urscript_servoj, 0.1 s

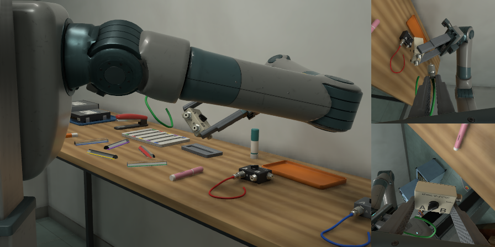R joints 28 75 -23 97 140 -95 44, 434 -390 963, -22 85 -47, -52 -51 -68, 75. L joints 66 1 -67 123 -126 59 -66, 386 -300 1045, 0 -92 -40, 1 -40 92, 12. Torso joints 635. Camera -847 -364 1218, 98 0 -20, 0 -100 0
servoj([0.4853, 1.3128, -0.4070, 1.6933, 2.4347, -1.6539, 0.7666]) # right
rq_move(106) # right
servoj([1.1460, 0.0256, -1.1750, 2.1388, -2.2018, 1.0253, -1.1580]) # left
rq_move(231) # left
set_torso([0.635])

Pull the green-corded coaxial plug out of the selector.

servoj([0.3206, 1.5263, -0.4262, 1.6871, 2.4708, -1.5377, 0.7719]) # right
rq_move(126) # right
servoj([1.1477, -0.0034, -1.2236, 1.9097, -1.9049, 0.8307, -1.5394]) # left
rq_move(255) # left
